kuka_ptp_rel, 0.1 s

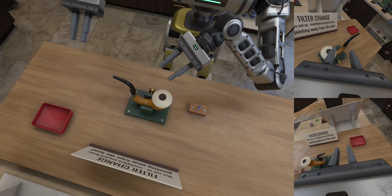R joints 42 73 2 124 -111 88 30, 449 -371 278, 84 1 -54, 2 -100 2, 22. L joints 68 12 -50 117 -134 82 43, 446 -88 211, 56 -65 -51, -69 -71 14, 42. Torso joints 331. Camera 763 -70 679, -40 -11 -91, -27 96 1

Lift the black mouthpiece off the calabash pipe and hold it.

R: PTP_REL {A1 2.47, A2 -1.71, A3 -4.50, A4 -3.05, A5 -0.56, A6 1.39, A7 -1.26}
L: PTP_REL {A1 1.93, A2 -3.40, A3 -2.35, A4 -4.33, A5 -0.24, A6 1.53, A7 -0.31}
